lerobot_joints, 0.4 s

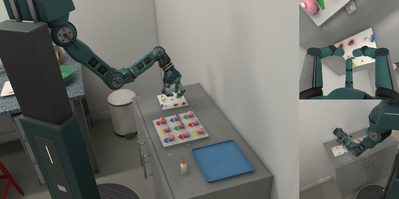R joints 32 27 81 -40 -91 -108, 450 -321 73, 7 -7 -99, 34 94 -4, 23, tips 0 -22 136, 16 9 137, -16 9 137. Torso joints 706. Base. Camera -816 -923 943, 72 44 -53, 46 -88 -11
{"j1.pos": 32.3, "j2.pos": 26.8, "j3.pos": 81.4, "j4.pos": -40.1, "j5.pos": -91.3, "j6.pos": -107.8, "grip.pos": 16, "thumb_x.pos": 0.0, "thumb_y.pos": -22.1, "thumb_z.pos": 136.4, "index_x.pos": 16.2, "index_y.pos": 9.3, "index_z.pos": 136.6, "middle_x.pos": -16.3, "middle_y.pos": 9.4, "middle_z.pos": 136.6, "t1.pos": 706.1, "forward.pos": 0.0, "left.pos": 0.0, "turn_left.pos": 0.0}

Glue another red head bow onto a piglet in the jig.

{"j1.pos": 32.7, "j2.pos": 30.6, "j3.pos": 72.7, "j4.pos": -39.0, "j5.pos": -91.8, "j6.pos": -108.3, "grip.pos": 14, "thumb_x.pos": 0.0, "thumb_y.pos": -19.1, "thumb_z.pos": 136.4, "index_x.pos": 16.8, "index_y.pos": 9.5, "index_z.pos": 136.6, "middle_x.pos": -16.8, "middle_y.pos": 9.5, "middle_z.pos": 136.4, "t1.pos": 706.1, "forward.pos": 0.0, "left.pos": 0.0, "turn_left.pos": 0.0}
